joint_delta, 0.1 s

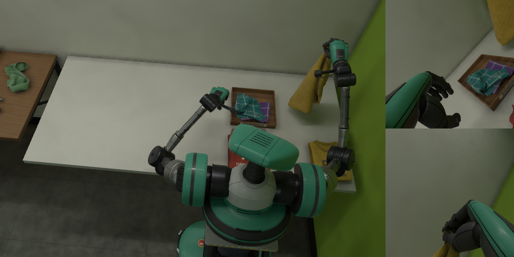R joints 65 38 -9 98 36 -55 12, 673 -309 1282, 82 9 -57, 56 4 82, 0, tips 14 37 124, 21 48 125, 3 49 127, -13 47 121, -27 49 109. L joints 45 31 -25 124 34 -87 24, 529 108 1016, 25 -9 -96, -90 33 -27, 40, tips 15 -19 124, 21 -74 125, 4 -74 125, -13 -75 122, -28 -77 109. Torso joints 230. Base. Camera -498 187 2262, 57 3 -82, 9 -100 2

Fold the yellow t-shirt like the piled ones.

R540495497492509488496500t507540477i497477488m501486492r500501500l500500500 L500500500500500500500499t500500500i500500500m500500500r500500500l500500500 B500500500
